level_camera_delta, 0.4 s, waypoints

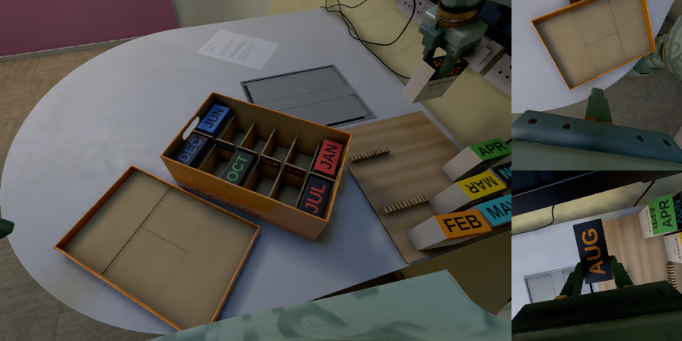R 431 328 508, 34 93 10, 29 0 -96, 45. L -367 320 107, 25 97 -3, 45 -14 -88, 0. Base. Head -11 57. Camera 544, 0 84 54, 100 0 0

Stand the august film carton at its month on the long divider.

R430467460500481500497 L500500500 B500500500
